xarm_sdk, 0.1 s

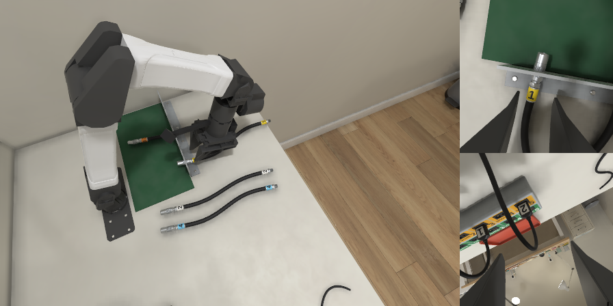R 286 -297 109, 80 4 -60, 14 96 25, 75. L 304 324 48, -32 0 -95, 1 100 0, 38. Camera 277 -8 603, 18 46 -87, 91 -40 -2
right.set_servo_cartesian([285.6, -297.1, 109.1, 157.6, 49.9, 154.3])
right.set_gripper_position(850)
left.set_servo_cartesian([304.4, 323.5, 48.5, 179.9, -18.7, 179.6])
left.set_gripper_position(427)

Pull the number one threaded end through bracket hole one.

right.set_servo_cartesian([285.6, -297.0, 109.1, 157.6, 49.9, 154.3])
left.set_servo_cartesian([328.1, 327.1, 58.6, 180.1, -11.3, 178.8])
